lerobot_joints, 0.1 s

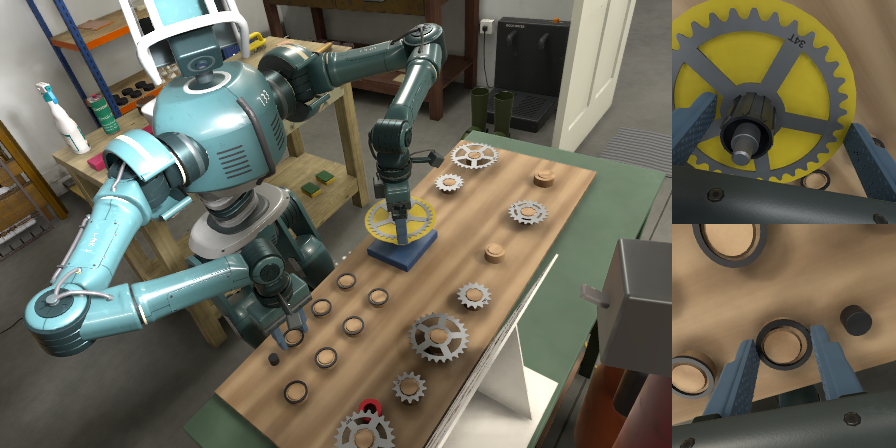R joints 85 58 -100 126 -101 79 -103, 358 -212 35, 1 1 -100, -14 -99 -1, 42. L joints 101 34 -102 110 -84 81 -67, 411 101 112, 1 0 -100, 62 -79 1, 102. Torso joints 442. Base. Camera 868 -501 774, -56 51 -65, 76 62 -17
{"right_j1.pos": 85.0, "right_j2.pos": 58.0, "right_j3.pos": -99.9, "right_j4.pos": 125.6, "right_j5.pos": -101.1, "right_j6.pos": 79.5, "right_j7.pos": -103.0, "right_grip.pos": 38, "left_j1.pos": 100.8, "left_j2.pos": 33.5, "left_j3.pos": -102.1, "left_j4.pos": 110.3, "left_j5.pos": -83.9, "left_j6.pos": 80.9, "left_j7.pos": -66.5, "left_grip.pos": 93, "t1.pos": 442.4, "forward.pos": 0.0, "left.pos": 0.0, "turn_left.pos": 0.0}

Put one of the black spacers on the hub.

{"right_j1.pos": 86.1, "right_j2.pos": 57.4, "right_j3.pos": -99.0, "right_j4.pos": 126.1, "right_j5.pos": -99.6, "right_j6.pos": 80.7, "right_j7.pos": -102.3, "right_grip.pos": 33, "left_j1.pos": 100.8, "left_j2.pos": 33.6, "left_j3.pos": -102.0, "left_j4.pos": 110.3, "left_j5.pos": -83.9, "left_j6.pos": 80.9, "left_j7.pos": -66.5, "left_grip.pos": 93, "t1.pos": 442.5, "forward.pos": 0.0, "left.pos": 0.2, "turn_left.pos": 0.0}
